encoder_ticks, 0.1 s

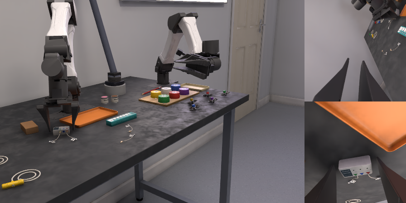R joints -43 -18 144 31 90 -4, 220 -454 816, 28 -25 -93, 63 77 -2, 69. L joints 26 35 108 -60 21 106, 395 -61 982, -9 -99 4, -19 -2 -98, 22. Camera 1032 -981 1165, -61 74 -28, 78 63 -2
1553,1843,3691,2406,3066,1999,69,2349,2449,3279,1370,2290,3258,22

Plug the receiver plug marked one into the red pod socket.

1553,1843,3689,2422,3067,1999,69,2349,2449,3279,1370,2290,3258,22
